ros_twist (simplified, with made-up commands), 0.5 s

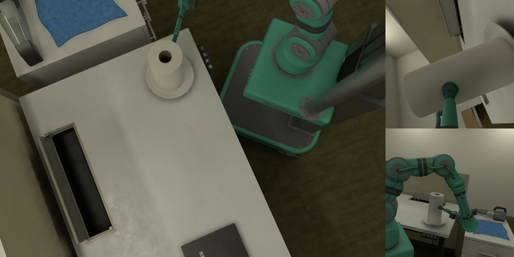R 471 172 150, -13 99 -1, -20 -4 -98, 0. Camera 239 536 1329, 5 -12 -99, -93 -37 -1

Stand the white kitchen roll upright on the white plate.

twist: {linear: {x: 0.000, y: 0.002, z: -0.003}, angular: {x: 0.01, y: -0.01, z: 0.00}}
gripper: {position: 0.040}
